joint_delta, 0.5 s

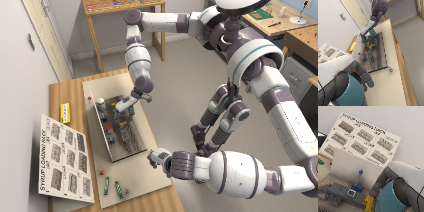R joints 101 36 -114 120 21 -64 111, 648 4 979, 20 20 -96, 98 2 21, 23, tips 21 27 153, 22 86 155, 9 55 85. L joints 39 79 -25 112 106 -66 -43, 541 400 1082, 0 0 -100, -42 91 0, 51, tips 22 -22 153, 30 -93 155, 6 -94 155. Torso joints 543. Base. Camera 686 809 1958, -21 -64 -74, -95 31 -1

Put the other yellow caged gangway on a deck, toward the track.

R558432486446698464387485t500505499i500495499m500500500 L501500500502499500502500t500501500m500500500 B500500500
